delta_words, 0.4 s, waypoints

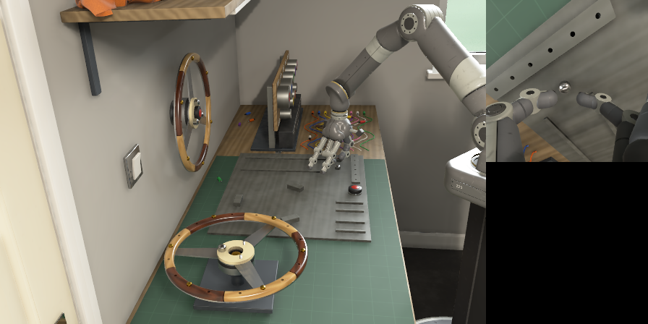R 310 838 1732, -2 100 -2, -72 -3 -69, 27, tips 0 -26 158, 30 125 157, 0 24 160, -30 125 157. Base. Camera 879, -2 43 90, 100 6 0

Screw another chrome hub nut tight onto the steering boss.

R down 23 away 1 tipaway 0 close 1t500500500i500500500m500500500r500499500
